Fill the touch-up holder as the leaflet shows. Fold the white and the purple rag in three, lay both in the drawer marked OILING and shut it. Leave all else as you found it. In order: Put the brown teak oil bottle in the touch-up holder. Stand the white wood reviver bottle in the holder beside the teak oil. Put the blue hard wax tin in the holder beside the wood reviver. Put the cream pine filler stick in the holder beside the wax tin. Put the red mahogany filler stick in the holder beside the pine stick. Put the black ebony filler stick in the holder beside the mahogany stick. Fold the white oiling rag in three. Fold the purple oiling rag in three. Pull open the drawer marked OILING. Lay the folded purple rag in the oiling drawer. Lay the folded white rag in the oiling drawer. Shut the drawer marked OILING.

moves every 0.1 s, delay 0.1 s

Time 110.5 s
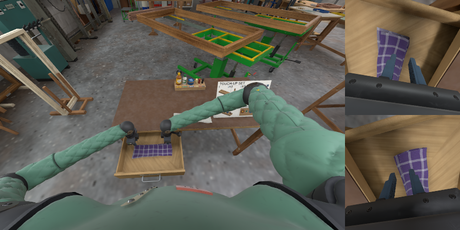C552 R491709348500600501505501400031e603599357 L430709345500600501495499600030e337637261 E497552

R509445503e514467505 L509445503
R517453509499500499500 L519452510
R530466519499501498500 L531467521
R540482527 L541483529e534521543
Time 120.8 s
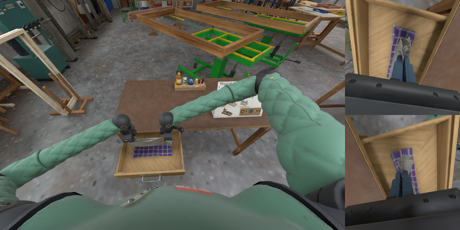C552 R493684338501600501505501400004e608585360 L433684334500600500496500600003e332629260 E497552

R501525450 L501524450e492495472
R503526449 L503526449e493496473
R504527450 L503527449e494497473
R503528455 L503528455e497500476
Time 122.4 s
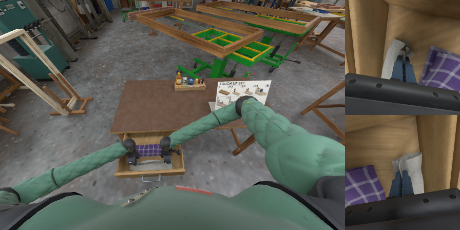C552 R492729315501597474505474404004e599616351 L432729312501596474495526596003e338641250 E497552

R500500511 L500500511
R500492510501500500500 L501491510501500500500
R500485508503500500500e499489506 L500484508502500500500e497495508
R501476504505500500500e502484508 L500474504505500500500e492489505
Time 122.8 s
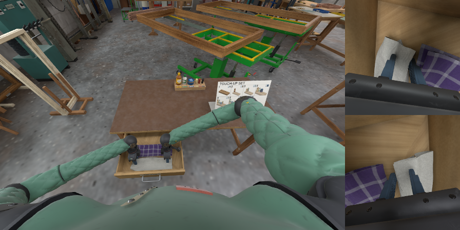C552 R491731320501596471505471404031e598616351 L432731317501596471495529596030e340643253 E497552

R501468501507500501500e504481508 L501465500507500501500
R501461498510500501500 L501457498510500501500
R501459495513500501500 L500452497512500501520
R498461489515500500500 L495449497514500501500
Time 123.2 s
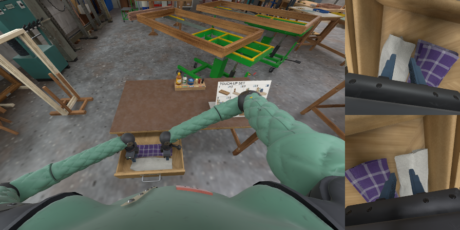C552 R491719321501598481505480402031e601608354 L432717318501598480495520598030e335637252 E497552

R495465482516500500500 L487449498514500500500
R488477469513500500500e476505505 L473456502510500500500
R483489457510501499500e465518502 L459465505505500500500
R480497451507501498500e458526499 L452473506
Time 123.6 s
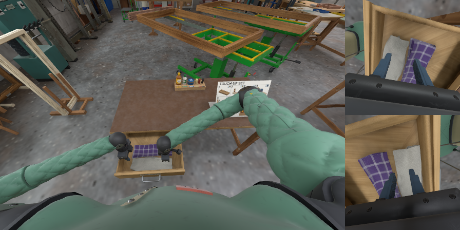C552 R489706316500600500505500400031e597605357 L428699318500600497495503600050e324623247 E497552

R480498450506500498500e456528496 L449476506
R481499450506500499500e454530493 L449478506
R480502452507500499500e451531490 L449478507
R478514462509501498500e446533486 L450478506
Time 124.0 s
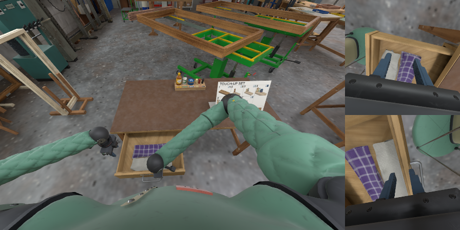C552 R480705294503599511504511401031e579617356 L405688321500600500495500600050e314600241 E497552

R475527473512501497500e442532482 L452479506
R473539484515501496500 L460483505
R475540492516501497500 L472487504
R481533496513501498500 L487493501
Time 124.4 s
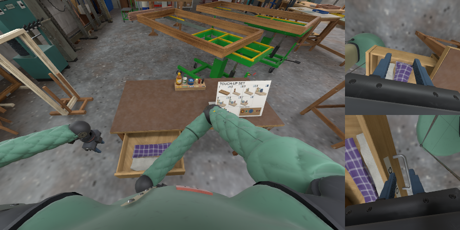C552 R470715282507596527504527404031e556631349 L386680324500600500495500600050e308578237 E497552

R486523497509500498500 L496496500501500501500
R493511498505500499500
hold
hold
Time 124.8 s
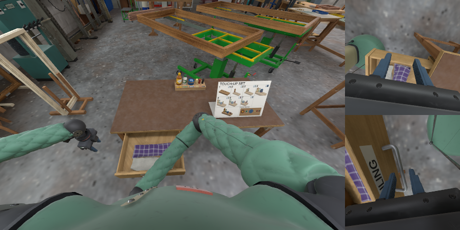C552 R464726281510591540504540409031e545638342 L382678325500600500495500600050e308574236 E497552

hold
hold
hold
R501499500
R502499500 L503499499
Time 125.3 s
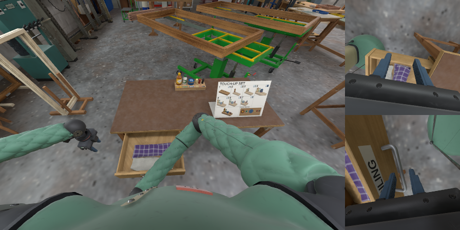C552 R464726281510591541504540409031e544638342 L382678325500600500495500600050e307574236 E497552

hold
hold
R501499499 L501498499
hold
R501502501501500500500
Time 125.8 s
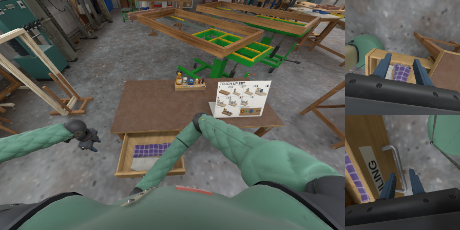C552 R464726281510591541504540409031e545638342 L383678325500600500495500600050e307575236 E497552

R502508505503500499500
R503513508504500499500
R503514509505501499500
R503510507504501499500
